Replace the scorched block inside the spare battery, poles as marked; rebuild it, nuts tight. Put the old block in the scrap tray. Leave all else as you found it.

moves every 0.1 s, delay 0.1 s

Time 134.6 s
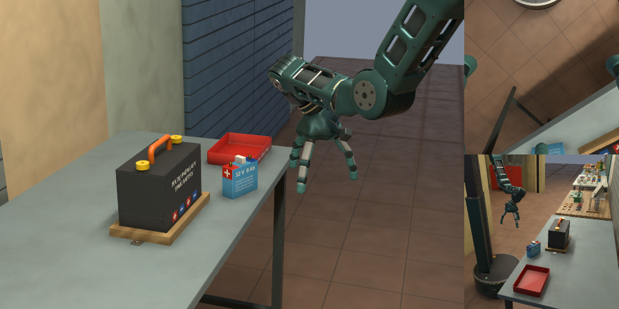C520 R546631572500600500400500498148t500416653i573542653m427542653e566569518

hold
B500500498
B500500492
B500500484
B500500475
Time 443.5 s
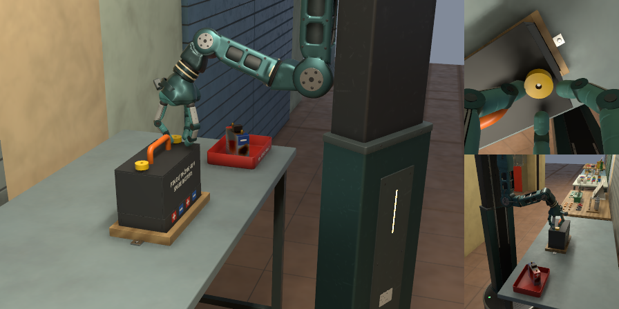C520 R469623613500600499598500520039t500470654i523513652m477513652e545579595

R493502527t500506498
R490501514t500508498
R486500496
R483499484t500501500
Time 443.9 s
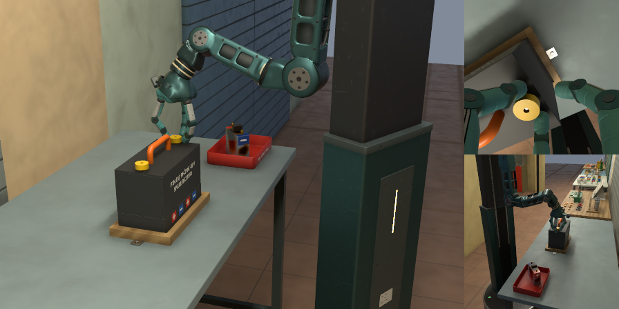C520 R465623620501600500598500520036t500474652i522513652m477513653e541579596

R481499481t500499500
R493500484m505497498
R511501490t500499500
R524501492m501499500
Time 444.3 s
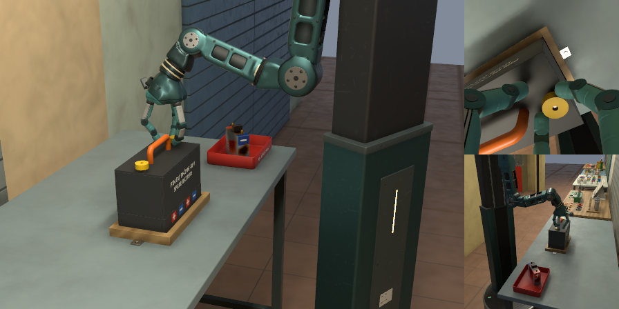C520 R461623614500600501598500520037t500474652i525514653m477513652e541579596

R528500493
R518499503
R504500516
R494501525
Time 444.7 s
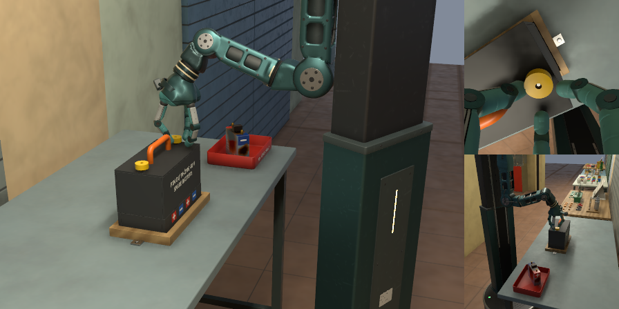C520 R469623613500600499598501520039t500470653i523513653m477513653e546579595

R492501528t500506499
R490501514t500508498
R487500496
R483499484t500501500
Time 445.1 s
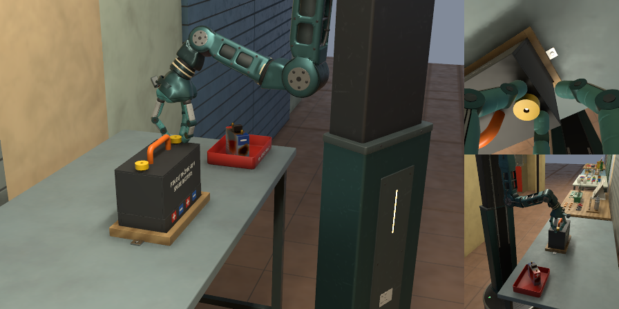C520 R465623620501600500598499520036t500474652i523513652m476514653e540579597

R481499481t500499500m502499499
R493500484m504497498
R510501490t500499500
R524501492
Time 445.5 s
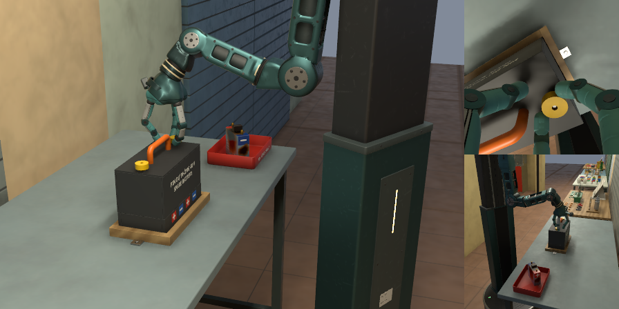C520 R461623614500600501598500520038t500474652i525514653m477513652e541579596

R528500493
R518499503
R503500516
R494501525
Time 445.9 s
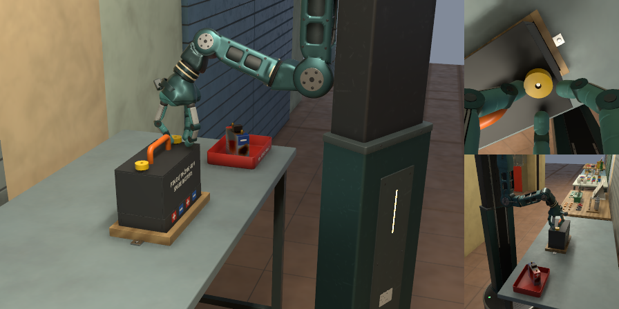C520 R469623613500600499598501520039t500469654i523513653m478513652e546579595

R492502528t500507498
R490502514t500508498
R486500496
R483498484t500501500m500500501
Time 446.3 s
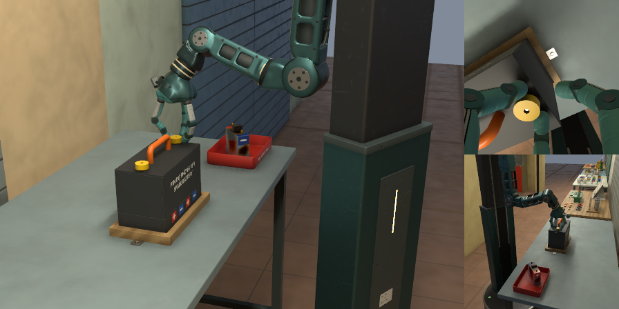C520 R465624620501600500598499520036t500475652i523513652m477513652e540579597

R482498481t500499500m502499500
R494500489m504497499
R512502500500497500500
R516502505500478500500
